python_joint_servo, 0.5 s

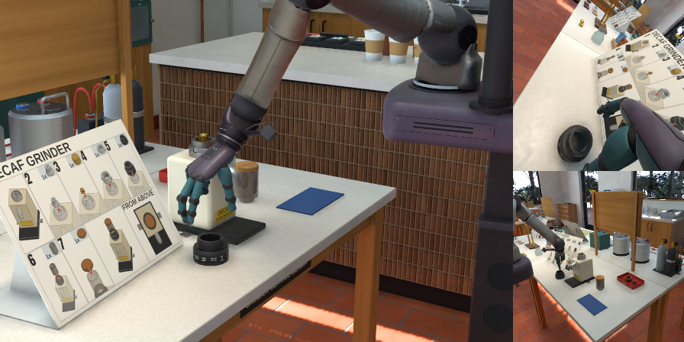R joints -55 71 -43 106 -56 -58 51, 473 232 103, -1 0 -100, 49 87 -1, 94, tips 15 -8 124, 24 102 125, 6 101 126, -10 40 65, -21 39 60. Torso joints 846. Base. Camera -216 1616 675, 37 -88 -30, -92 -39 1
arm.servo_j([-0.952, 1.239, -0.754, 1.859, -0.978, -1.006, 0.882])
arm.gripper.move(0.094)
arm.move_thumb(0.015, -0.008, 0.124)
arm.move_index(0.024, 0.102, 0.125)
arm.move_middle(0.006, 0.101, 0.126)
arm.move_ring(-0.010, 0.040, 0.065)
arm.move_little(-0.021, 0.039, 0.060)
torso.move(0.846)
base.move(0.000, 0.000, 0.000)

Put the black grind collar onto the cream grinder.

arm.servo_j([-0.962, 1.306, -0.699, 1.844, -0.832, -0.943, 0.869])
arm.move_middle(0.006, 0.102, 0.125)
arm.move_ring(-0.010, 0.039, 0.065)
torso.move(0.845)
